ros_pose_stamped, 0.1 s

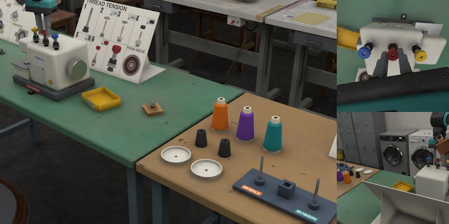R 454 -209 249, 0 0 -100, 1 100 0, 23. Camera -931 -1293 819, 81 34 -47, 39 -92 0
pose: {position: {x: 0.4545, y: -0.2085, z: 0.2493}, orientation: {x: 0.003, y: 1.000, z: -0.002, w: 0.002}}
gripper: {position: 0.0227}

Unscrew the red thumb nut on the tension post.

pose: {position: {x: 0.4537, y: -0.2093, z: 0.2511}, orientation: {x: -0.277, y: 0.961, z: -0.002, w: -0.002}}
gripper: {position: 0.0000}
